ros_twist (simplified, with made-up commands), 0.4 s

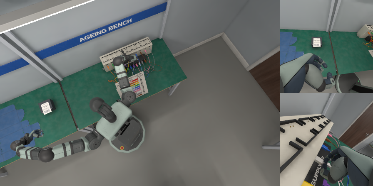R 380 -648 923, 22 -16 -96, -58 -81 1, 0, tips 13 31 91, 17 43 92, 6 37 52, -9 36 47. L 448 417 1152, -55 -59 -59, -81 18 56, 10, tips 14 -24 90, 14 -55 91, 6 -37 63, -8 -34 55. Base. Camera -192 38 2523, 16 -25 -95, -80 -61 2

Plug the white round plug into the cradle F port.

right_twist: {linear: {x: 0.000, y: 0.000, z: 0.000}, angular: {x: 0.00, y: 0.00, z: 0.00}}
right_gripper: {position: 0.006}
right_thumb: {thumb_x: -0.002, thumb_y: -0.042, thumb_z: 0.013}
right_index: {index_x: -0.007, index_y: 0.051, index_z: 0.014}
right_middle: {middle_x: 0.000, middle_y: -0.005, middle_z: 0.020}
right_ring: {ring_x: 0.003, ring_y: -0.006, ring_z: 0.016}
left_twist: {linear: {x: -0.001, y: 0.001, z: 0.000}, angular: {x: 0.00, y: 0.00, z: 0.00}}
left_gripper: {position: 0.010}
left_thumb: {thumb_x: 0.000, thumb_y: 0.000, thumb_z: 0.000}
left_index: {index_x: 0.000, index_y: 0.000, index_z: 0.000}
left_middle: {middle_x: 0.000, middle_y: 0.000, middle_z: 0.000}
left_ring: {ring_x: 0.000, ring_y: 0.000, ring_z: 0.000}
cmd_vel: {linear: {x: 0.000, y: 0.000}, angular: {z: 0.000}}
